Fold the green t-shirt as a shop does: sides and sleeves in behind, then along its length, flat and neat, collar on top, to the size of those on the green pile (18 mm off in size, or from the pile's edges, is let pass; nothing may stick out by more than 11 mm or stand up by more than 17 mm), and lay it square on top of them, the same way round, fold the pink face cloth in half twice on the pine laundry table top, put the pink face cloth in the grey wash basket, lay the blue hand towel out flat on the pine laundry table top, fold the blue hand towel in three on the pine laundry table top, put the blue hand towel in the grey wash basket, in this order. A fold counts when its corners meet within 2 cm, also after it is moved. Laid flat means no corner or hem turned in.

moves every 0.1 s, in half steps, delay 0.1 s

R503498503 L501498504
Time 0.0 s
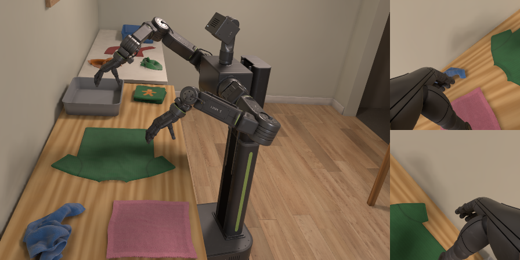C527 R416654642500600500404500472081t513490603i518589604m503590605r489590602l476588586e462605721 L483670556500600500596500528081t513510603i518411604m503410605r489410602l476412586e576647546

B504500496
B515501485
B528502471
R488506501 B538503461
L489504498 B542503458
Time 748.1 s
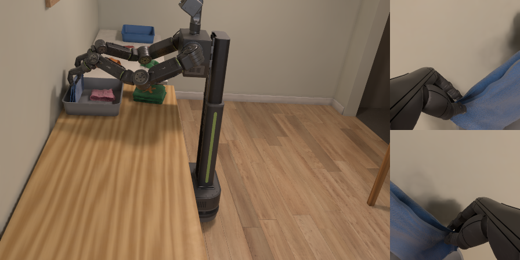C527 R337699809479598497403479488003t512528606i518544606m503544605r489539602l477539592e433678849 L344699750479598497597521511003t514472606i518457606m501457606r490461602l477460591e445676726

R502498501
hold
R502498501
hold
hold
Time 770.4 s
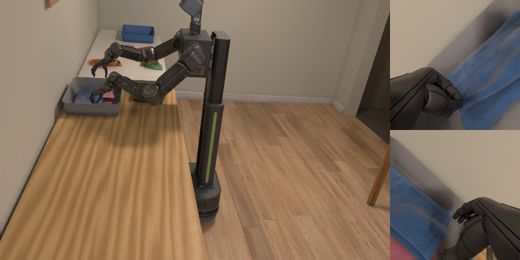C527 R367707813496600499401496488060t513503604i518575606m504575605r489576602l476577591e442685870 L375729754489599499599511512000t513463603i517452606m503455604r489460603l477458592e462689708

L495516497503500479500
L493512497503500479500
L489508496501500479500
L485506497502500481500
L487504499502500483500
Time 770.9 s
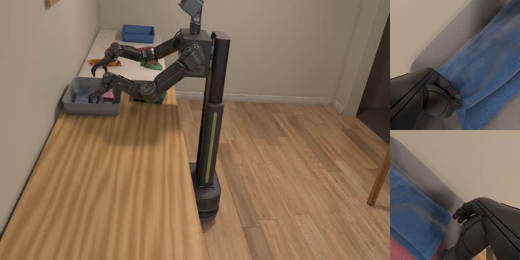C527 R367707813496600499401496488060t513503604i518575606m504575605r489576602l476577591e442685870 L373733753506600501599494512000t513463603i517452606m503455604r489460603l477458592e457687712

L494506499501500487500
L498508499502500489500
L500510500500500492500
hold
hold
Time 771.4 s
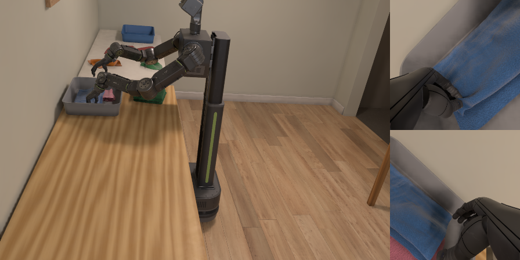C527 R367707813496600499401496488060t513503604i518575606m504575605r489576602l476577591e442685870 L372735753516599502598484511000t513463603i517452606m503455604r489460603l477458592e453684717

L502502500
hold
hold
L504500499501500496500t504476487i500518492m500507497r500499500
L506498499501500494500t502488495i500511496m500503499r500496500l500496500
L510498500t500507501i501498499m500493501r500485501l499490500
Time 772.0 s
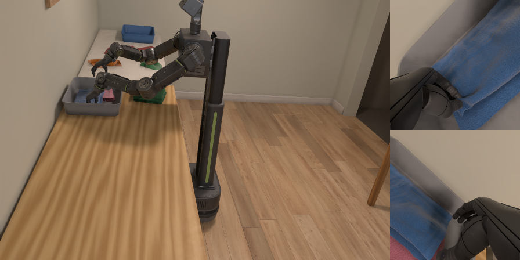C527 R367707813496600499401496488060t513503604i518575606m504575605r489576602l476577591e442685870 L372735753518598503598482511000t512463603i516452606m503455604r489459602l477458592e453684717

L513498501i502500500m501496501r500493500l500493500
L516500500499500506500t499514502i501495499m501491501r500491500l500492500
L516500500498500517500t500508501i500498499m501496500r500499499l501496500
L516502500496500528500t500509500i500492499m501490500r500493499l500492500
L517504502496500534500t500509500i500487499m501486500r500492500l500490500
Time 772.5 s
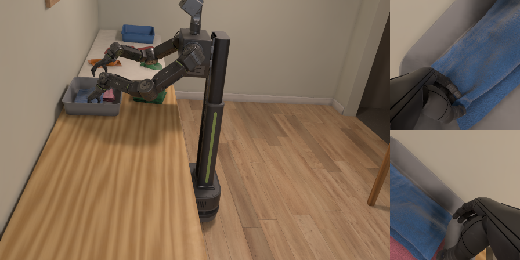C527 R367707813496600499401496488060t513503604i518575606m504575605r489576602l476577591e442685870 L374735753514599502598486511015t512475605i518448605m504447605r489448602l477447592e455685715

L515504503497500538500i500487499m500486500r500491500l500492500e534522471
L511506502496500536500i500490499m500489499l500494500
L506504501497500523500i500494500m500494500
Li500498501m500498500
Li500503501m499501501
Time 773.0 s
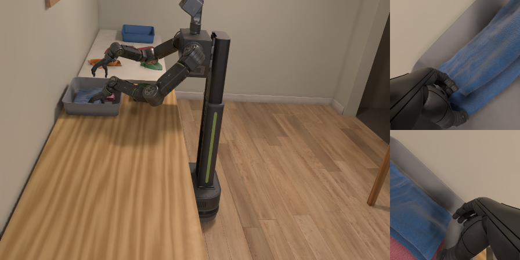C527 R367707813496600499401496488060t513503604i518575606m504575605r489576602l476577591e442685870 L375737753490599499599510512038t512483605i518433604m504432604r489439602l477437592e462690709

Li500506501m499502501
Li500506501m499503501
Li500505501m500504501
Li500504500m500504500
Lm500503500
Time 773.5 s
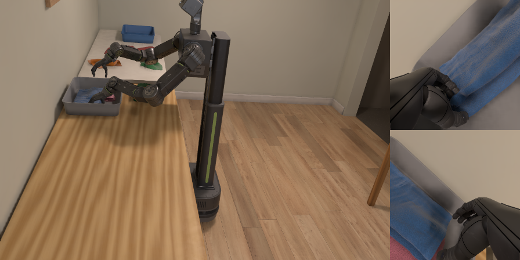C527 R367707813496600499401496488060t513503604i518575606m504575605r489576602l476577591e442685870 L375737753490599499599511512033t512483605i518438606m503436606r489439602l477437592e463690709

Lm500503500
Lm500502500
Li499501500
L502500501500500502500i499500500r500499500
L502498501499500506500
L504494501499500513500i500499500
L504490501498500517500t500502500i500497500m500498500r500498500l500498500
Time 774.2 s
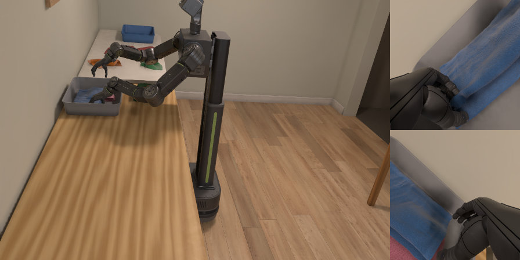C527 R367707813496600499401496488060t513503604i518575606m504575605r489576602l476577591e442685870 L375736754487599499598513512031t512483605i517440605m503439605r489438602l477437592e463691709

L505490503498500519500t501500500i500498500m500499500r500501500l500500499
L501492504499500515500t500505500i500493500m500494500r500495500l500494500
L497494505499500506500t500501500i501499500m500499500r501500500l500499500
L493498504501500496500t500506500i501495500m500495500r500494500l500495500
L491500504501500487500t500506500i500494500m500494500r500494500l500495500
